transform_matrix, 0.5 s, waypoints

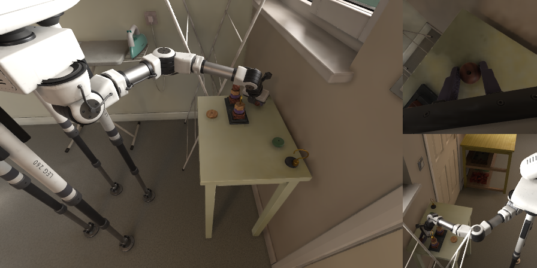R 788 462 20, 24 52 -82, 91 -42 0, 35. Base. Camera 707 -333 580, -18 66 -73, 97 25 -2
matrix: 0.347 0.906 0.242 0.788 0.744 -0.423 0.516 0.462 0.570 0.001 -0.821 0.020; gripper: 0.035
base: 0.000 0.000 0.000

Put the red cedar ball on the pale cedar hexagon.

matrix: 0.490 0.801 0.344 0.768 0.658 -0.598 0.458 0.429 0.573 0.002 -0.820 0.172; gripper: 0.030
